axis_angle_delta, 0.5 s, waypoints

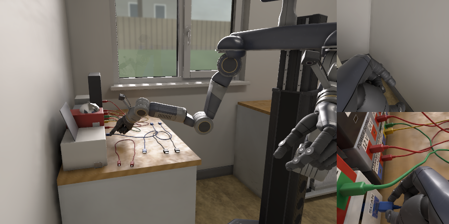R 475 -611 802, 68 -32 -66, -56 -80 -19, 4, tips 10 33 123, 16 59 125, 7 45 62, -10 43 56, -22 42 51. L 525 266 996, 56 -47 -68, -65 -76 -1, 18, tips 15 -24 124, 15 -71 125, 6 -43 74, -10 -40 66, -21 -39 60. Base. Camera 934 438 1175, -60 -76 -23, -79 62 0

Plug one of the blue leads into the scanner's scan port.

right position: 1.2 0.1 0.1; rotation: -0.08 -0.94 -0.33 9.2; gripper: 0.0; thumb: 0.9 3.7 -1.9; index: 0.8 -3.7 -2.1; middle: 0.0 0.0 0.0; ring: 0.0 -0.1 0.0; little: 0.0 -0.1 0.0
left position: 0.1 -0.1 0.0; rotation: 0.59 0.81 0.00 0.1; gripper: 1.9; thumb: 0.0 0.0 0.0; index: 0.0 0.0 0.0; middle: 0.0 0.0 0.0; ring: 0.0 0.0 -0.1; little: 0.0 0.0 0.0
